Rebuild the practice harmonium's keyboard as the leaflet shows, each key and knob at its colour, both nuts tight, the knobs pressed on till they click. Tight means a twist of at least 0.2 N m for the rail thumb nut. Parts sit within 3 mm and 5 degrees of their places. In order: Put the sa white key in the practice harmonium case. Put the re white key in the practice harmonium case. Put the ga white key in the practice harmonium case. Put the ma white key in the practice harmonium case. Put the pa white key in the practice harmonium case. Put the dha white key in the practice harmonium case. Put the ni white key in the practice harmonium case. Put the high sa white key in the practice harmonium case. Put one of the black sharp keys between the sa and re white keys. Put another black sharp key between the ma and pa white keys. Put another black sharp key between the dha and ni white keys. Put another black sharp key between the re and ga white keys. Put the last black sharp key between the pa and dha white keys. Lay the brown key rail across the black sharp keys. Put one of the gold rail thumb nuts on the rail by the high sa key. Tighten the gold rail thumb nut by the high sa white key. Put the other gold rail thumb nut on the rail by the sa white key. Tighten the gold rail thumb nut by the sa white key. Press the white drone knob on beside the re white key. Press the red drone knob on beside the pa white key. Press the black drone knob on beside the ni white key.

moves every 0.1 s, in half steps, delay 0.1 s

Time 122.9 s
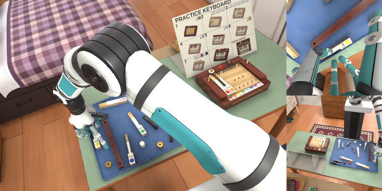C550 R417691368500600500408500461025t500480647i612464629m512517647r488516646l389464631e478561322

R503534499
R503534499
R503530499
R503522499500500500500
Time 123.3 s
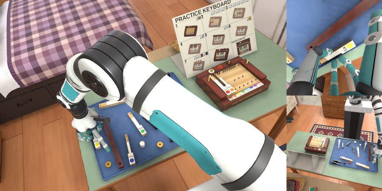C550 R417698368500600500408500461025t500480647i612464629m512517647r488516646l389464631e476566323

R503514499
hold
Rr499501501
Rm500502501
Rt500502500m499501501r500500501l499499498
Rt500505500m497498501r502497501
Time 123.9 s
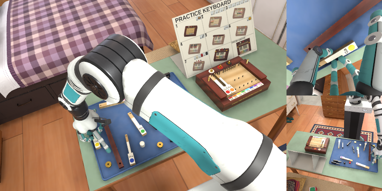C550 R417699369500600500408500461023t500480647i612464629m512515646r489515646l389464631e476567323

Rt500505500m497497501
Rt500505500m497497500r503496500
Rt500502500m497496500r502498500
Rt500504498i499500501m498498498r502498498l496499497
Rt500506496i494502505m497496497r503496497l499500499
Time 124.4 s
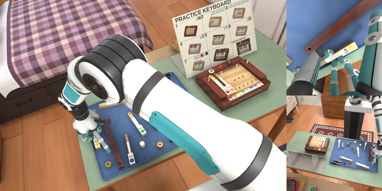C550 R417700368500600500408500461015t500484648i612464629m509512647r491512647l391464633e476567323

Rm498497497l502501502
R503496499t500507497i494502505m498495498r502495498l506502505
R503478499i494502505l506502505
R506458500i494502505l505502504
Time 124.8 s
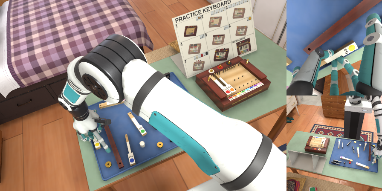C550 R417699368500600500408500461014t500485647i607465634m508512646r492512646l393465635e476566323

R523444507i494502504l505502503
R548442515i494502504r501494498l504502503
R579452524i495502503l504502503
R602466531i494502504m499495497l506502503
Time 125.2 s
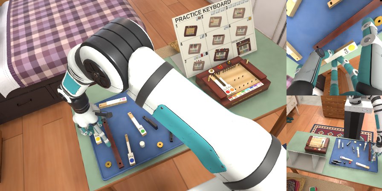C550 R425687371500600500408500461014t500485647i599468640m508512647r492512647l399467639e483554323

R613474536l504501502
R615476536
R615478534m500495498l503501502
R615480534
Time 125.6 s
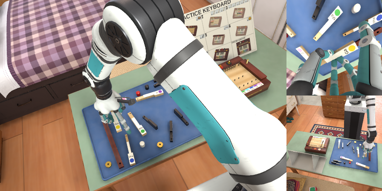C550 R449681379499600500408500461014t500485647i594469643m508512646r491512647l404469641e497544326

R615482536499498497500
R615482536
R615484536
R615488536
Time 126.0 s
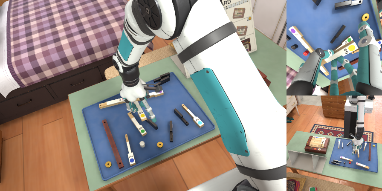C550 R475677387500600499408500460014t500485647i594470643m509512646r492512647l406470643e510538329

R615490534
R615490534
R615490536
R615490536500498500500
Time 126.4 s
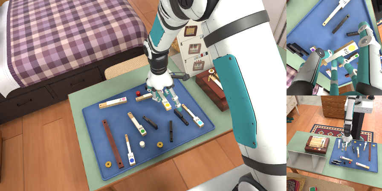C550 R500674395500600499408500460014t500485647i594470643m509512646r492512647l407470643e523536332

R617494537t500507496m501495499r500494497
R617496537
R615498534
R615500534
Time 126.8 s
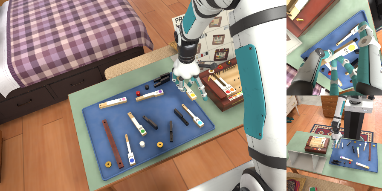C550 R526673404499600499409499460014t500484647i594470643m509512647r492511646l407470643e536537336

R615502536
R615504536501498498500
R611504535
R603506532
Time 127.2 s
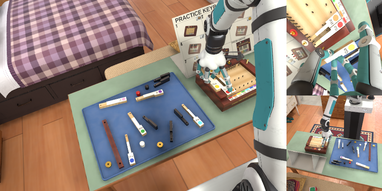C550 R551673412500600499409499459014t500484647i594470643m509512647r492511646l407470643e548541340

R585510525
R562516518t500508496r499495498
R535526509
R514530503
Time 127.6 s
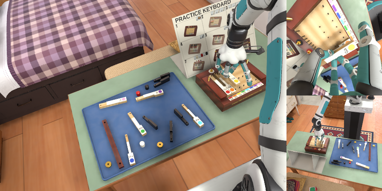C550 R568676418500600499409499459014t500484647i594470643m509512647r491511646l407470643e555547344

R503520499
R501506498
hold
hold
R499506497501500496500
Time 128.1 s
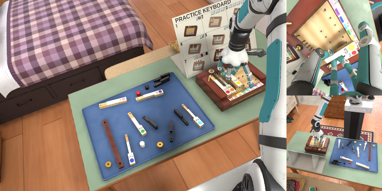C550 R569679418500600499409500459014t500484647i594470643m509512647r491511646l407470643e555549344

R498510499502500494500
R498510499502498494500
R501506498
R501508498500500500500
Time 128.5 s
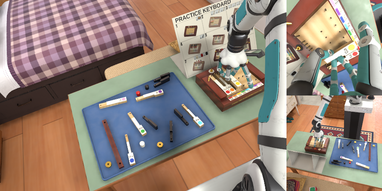C550 R569681418503600500409503458014t500484647i594470643m509512647r491511646l407470643e554549345

R501512498
R501514498
R501514498502500501500
R501512498
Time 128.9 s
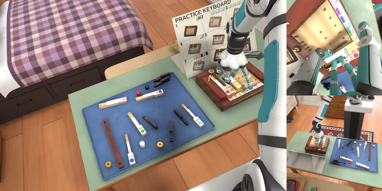C550 R569683418503600500409503459014t500484647i594470643m509512647r491512646l407470643e554551346

R500512496502500501500
hold
hold
hold
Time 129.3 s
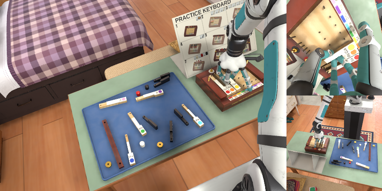C550 R569685418503600501409503459014t500484647i594470643m509511647r491511646l407470643e554551346

Rt500506497m500496498r499497499
R501502498t500502499m500499500r500499500
Rt500499500m500501500r500501500
Rm501501500
Rt500499500m501501500r499501500
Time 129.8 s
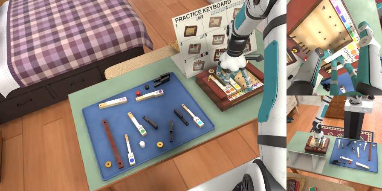C550 R569685418503600501409503459016t500482648i594470643m509512647r491512646l407470643e555551346

Rm502502500
Rt500498499m503503500r497503500
Rt500498499m503504500
Rm503504501r497504500
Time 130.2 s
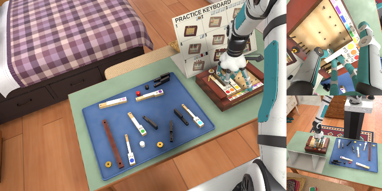C550 R569685418503600501409503459019t500481647i594470643m511513646r490513646l407470643e555551346

hold
Rm502503502r498503501
Rm502503502
hold
R499500497m502503502
R499496497r498502502
R501492498m502503502
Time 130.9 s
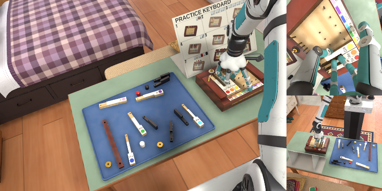C550 R569685418503600501409503459023t500480647i594470643m512515646r488515646l407470643e554551346

R501488498r500500501
Ri505498497m500500499r502498499l495498497
Rt500501500i512496492m498499499r502498499l488496492
R500500500i514495490l487496491
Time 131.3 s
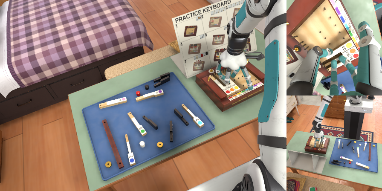C550 R569683418503600501409503459025t500480647i596469642m513516647r488516647l405469642e554550345

Rr501500500l488496491
Ri508497493l491497492
Ri506498495l493498494
R501490498t500499500m501501500r499501500
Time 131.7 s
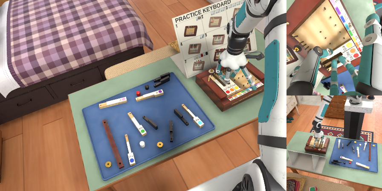C550 R569683418503600501409503459022t500481647i609464632m511516647r489515647l391465632e554550345

R499470497
R482458491i501500499r499501500
R452462479t500499500
R421476467500498500500
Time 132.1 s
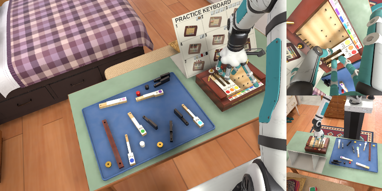C550 R567677417503600502409503459024t500480647i612463629m512517647r488516647l388464629e553546343

R399492461499496502500
R390502457
R387506454499498502500
R387508454499496502500
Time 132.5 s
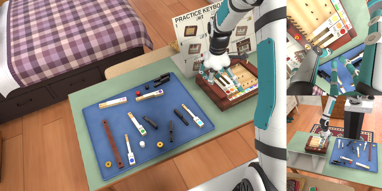C550 R543674408502600501410503457025t500479647i613463629m512517647r488516647l388464629e540538337

R388508456499496502500
R389510454
R389512454499498502500
R389514454499496502500
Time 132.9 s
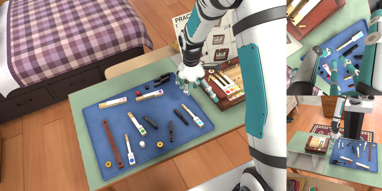C550 R518676398502600501411502455025t500479647i613463629m512517647r488516647l388464629e528536333

R388514456499496502500
R389516454499496504500
R389520454499496504500
R390520457
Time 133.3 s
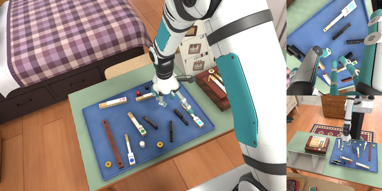C550 R493679388501600501412501452025t500479647i613463629m512517647r488516647l388464629e515537331

R390520457499496502500
R402522459
R417524465499498502500
R442528477
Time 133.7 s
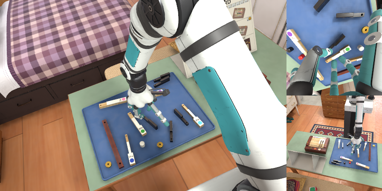C550 R470684379501600500413501450025t500479647i613463629m512517647r488516647l388464629e502541328

R472532489
R493526495
R501514498
hold
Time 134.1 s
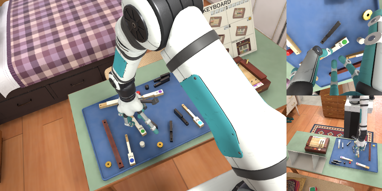C550 R464690377501600500413501450025t500479647i613463629m512517647r488516647l388464629e499545329

hold
R503512499
R503526499
R504534500
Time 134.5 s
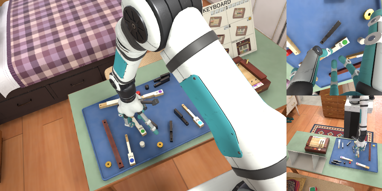C550 R464692377500600500413500450025t500479647i613463629m512517647r488516647l388464629e498547330

R504534500
R503530499
R501524498
R503514499
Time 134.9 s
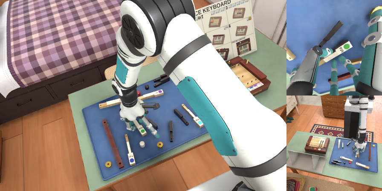C550 R464698377500600500413500450025t500479647i613463629m512517647r488516647l388464629e496551333

hold
hold
hold
Rt500504500m497497500r502497500
Rt500505500m496495500r503496500
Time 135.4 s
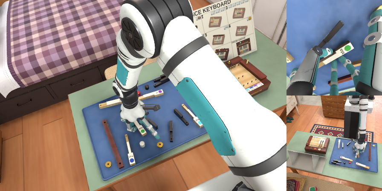C550 R464700377500600500413500450025t500479647i613463629m512517647r488516647l388464629e496552333

Rt500505500r503496500
Rt500506500m496495500r504495500
Rt500502500m496495500r504495500
Rt500503498m498497498r502498498
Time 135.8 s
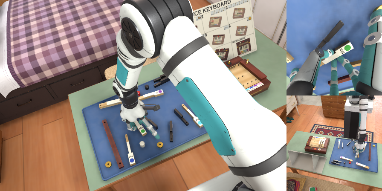C550 R464700377500600500413500450015t500484648i613463629m509513648r491513648l388464629e496552333

Rt500506496i496501504m498495496r502496496l503501503
Ri494502505l506502505
R500490500t500508496i494502505m498494497r502495498
R500470500i494502505l506502505
